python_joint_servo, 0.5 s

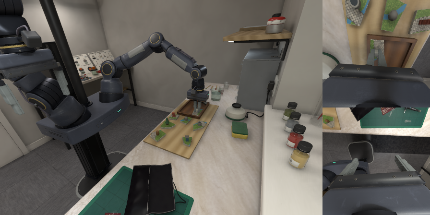R joints -8 -10 -10 104 -22 85 0, 313 -325 1117, 0 0 -100, 0 -100 0, 110. L joints 14 60 19 65 -42 62 -80, 607 245 822, 0 0 -100, -99 13 0, 9. Torso joints 506. Base. Camera 762 -512 1253, -41 79 -47, 90 42 -9
right.servo_j([-0.134, -0.179, -0.174, 1.823, -0.382, 1.488, -0.007])
right.gripper.move(0.110)
left.servo_j([0.248, 1.045, 0.327, 1.134, -0.730, 1.087, -1.399])
left.gripper.move(0.009)
torso.move(0.506)
base.move(0.000, 0.000, 0.000)

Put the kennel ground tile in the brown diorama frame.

left.servo_j([0.249, 1.048, 0.327, 1.132, -0.730, 1.086, -1.400])
left.gripper.move(0.030)
